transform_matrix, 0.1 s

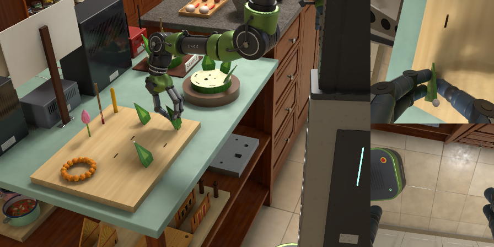R 563 71 188, 0 0 -100, 100 0 0, 126, tips 0 -75 146, 12 74 147, -12 74 147. L 161 540 67, -38 -41 -83, 8 88 -47, 3, tips 0 10 145, 12 -8 146, -12 -12 147. Base. Camera -1114 174 896, 81 21 -55, 20 -98 -7
right matrix: 0.000 1.000 -0.002 0.563 1.000 0.000 -0.002 0.071 -0.002 -0.002 -1.000 0.188; gripper: 0.126; thumb: 0.000 -0.075 0.146; index: 0.012 0.074 0.147; middle: -0.012 0.074 0.147
left matrix: -0.920 0.079 -0.384 0.161 0.247 0.878 -0.409 0.540 0.305 -0.471 -0.828 0.067; gripper: 0.003; thumb: 0.000 0.010 0.145; index: 0.012 -0.008 0.146; middle: -0.012 -0.012 0.147
base: 0.000 0.000 0.000

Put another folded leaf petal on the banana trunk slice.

right matrix: 0.000 1.000 -0.001 0.563 1.000 0.000 -0.001 0.071 -0.001 -0.001 -1.000 0.188
left matrix: -0.925 0.070 -0.374 0.162 0.233 0.882 -0.411 0.540 0.301 -0.467 -0.832 0.083; gripper: 0.000; thumb: 0.000 -0.002 0.139; index: 0.012 0.000 0.142; middle: -0.012 -0.001 0.142
